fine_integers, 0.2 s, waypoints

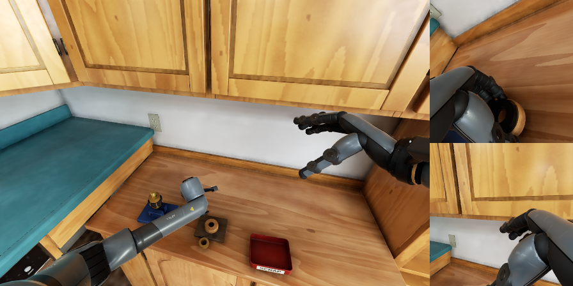R 479 -46 514, 19 75 -64, 92 9 38, 96, tips 17 -13 122, 29 106 123, 6 107 125, -18 107 121. L 637 303 29, 0 0 -100, -77 -64 0, 50, tips 17 -10 124, 26 -77 125, 6 -75 125, -14 -43 56. Base. Camera 135 28 723, 79 26 -55, 31 -95 0
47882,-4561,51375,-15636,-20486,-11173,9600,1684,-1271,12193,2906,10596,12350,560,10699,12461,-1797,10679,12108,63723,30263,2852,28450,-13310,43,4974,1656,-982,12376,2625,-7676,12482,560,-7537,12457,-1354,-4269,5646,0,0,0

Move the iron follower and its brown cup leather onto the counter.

47897,-4539,51494,-15629,-20486,-11177,9600,1682,-1267,12195,2905,10594,12351,560,10697,12462,-1797,10676,12109,63723,30263,1452,28445,-13419,68,3525,1764,-2358,12281,2533,-6853,12370,560,-6832,12337,-1344,-4273,5638,0,2,-6
